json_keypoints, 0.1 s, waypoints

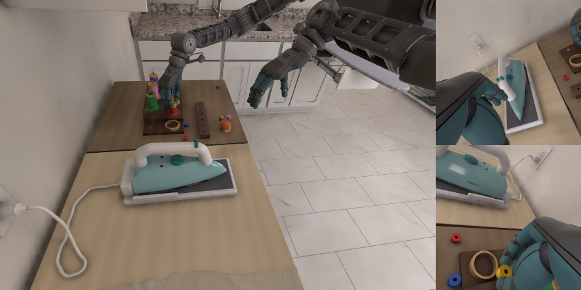R 604 -242 101, 0 0 -100, 82 57 1, 14, tips 15 32 124, 23 62 125, 6 60 125, -10 42 57. L 395 60 255, 0 -1 -100, -100 0 0, 96, tips 15 12 123, 21 -106 124, 4 -106 125, -13 -107 122. Base. Camera 778 494 567, -34 -65 -68, -91 42 6
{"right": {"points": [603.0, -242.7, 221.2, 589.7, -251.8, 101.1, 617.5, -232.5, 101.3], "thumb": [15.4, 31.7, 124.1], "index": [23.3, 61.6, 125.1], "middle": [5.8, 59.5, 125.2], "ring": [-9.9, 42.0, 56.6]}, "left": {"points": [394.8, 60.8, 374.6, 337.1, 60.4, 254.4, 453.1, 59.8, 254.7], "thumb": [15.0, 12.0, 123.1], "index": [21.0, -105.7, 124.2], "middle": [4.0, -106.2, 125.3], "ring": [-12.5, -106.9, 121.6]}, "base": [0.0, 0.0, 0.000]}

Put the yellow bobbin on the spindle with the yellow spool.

{"right": {"points": [591.3, -291.2, 231.2, 583.2, -296.4, 111.2, 599.7, -285.0, 111.3], "thumb": [15.4, 34.7, 124.1], "index": [23.5, 59.5, 125.1], "middle": [5.8, 58.5, 125.2], "ring": [-9.9, 42.0, 59.6]}, "left": {"points": [395.1, 60.2, 374.5, 337.1, 60.2, 254.5, 453.1, 60.2, 254.5], "thumb": [15.1, 12.0, 123.1]}, "base": [0.0, 0.0, 0.001]}
